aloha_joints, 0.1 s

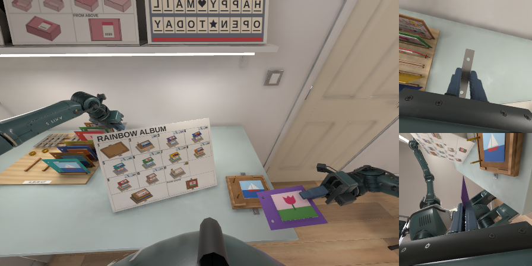R joints 80 75 -118 84 -11 85 -37, 337 -311 138, -21 95 -22, 3 -22 -97, 4. L joints 78 60 -80 77 -106 61 24, 611 432 167, 48 3 -88, 8 -100 1, 18. Torso joints 437. Base. Head 4 39. Camera 114 6 557, 78 5 -63, 7 -100 0
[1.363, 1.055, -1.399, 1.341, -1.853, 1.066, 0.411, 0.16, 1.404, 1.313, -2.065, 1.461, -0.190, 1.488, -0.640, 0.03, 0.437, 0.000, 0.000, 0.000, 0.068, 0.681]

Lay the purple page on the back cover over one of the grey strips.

[1.363, 1.056, -1.399, 1.342, -1.852, 1.066, 0.410, 0.08, 1.405, 1.314, -2.065, 1.463, -0.190, 1.487, -0.640, 0.00, 0.438, 0.001, -0.016, 0.000, 0.068, 0.678]
